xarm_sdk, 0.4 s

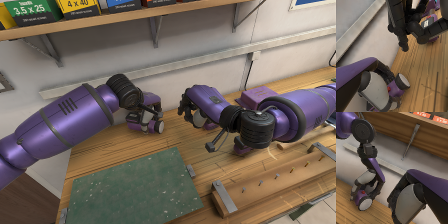R 755 -7 126, 61 28 -74, 76 5 64, 0, tips 37 77 140, 30 84 218, 11 76 130, -18 70 116, -39 67 105. L 833 141 37, 10 14 -98, -80 60 0, 59, tips 27 -34 218, 41 -119 219, 11 -119 219, -17 -71 115, -37 -68 104. Camera 238 178 585, 75 -18 -63, -30 -95 -10
right.set_servo_cartesian([754.8, -7.2, 125.7, 139.1, -10.6, 102.9])
right.set_gripper_position(0)
right.move_thumb(37.2, 77.2, 140.3)
right.move_index(30.0, 84.0, 218.0)
right.move_middle(10.5, 76.2, 130.2)
right.move_ring(-17.7, 70.2, 115.6)
right.move_little(-38.7, 67.4, 104.5)
left.set_servo_cartesian([832.8, 141.3, 37.2, -180.0, 10.0, -126.8])
left.set_gripper_position(296)
left.move_thumb(26.6, -34.5, 217.7)
left.move_index(41.2, -119.3, 219.3)
left.move_middle(11.3, -119.3, 219.3)
left.move_ring(-17.2, -70.5, 115.3)
left.move_little(-37.2, -68.4, 104.3)

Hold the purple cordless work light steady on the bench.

right.set_servo_cartesian([754.7, -7.1, 125.8, 139.1, -10.6, 102.9])
right.set_gripper_position(2)
right.move_thumb(37.1, 77.2, 140.1)
right.move_index(29.6, 83.9, 218.3)
right.move_middle(10.5, 76.2, 130.1)
right.move_ring(-17.7, 70.2, 115.5)
right.move_little(-38.6, 67.5, 104.4)
left.set_servo_cartesian([831.8, 141.2, 37.2, -180.0, 10.0, -126.8])
left.set_gripper_position(199)
left.move_thumb(28.6, -69.0, 210.6)
left.move_index(39.3, -104.3, 215.4)
left.move_middle(10.2, -104.7, 214.1)
left.move_ring(-17.2, -70.5, 110.2)
left.move_little(-36.3, -69.4, 99.2)
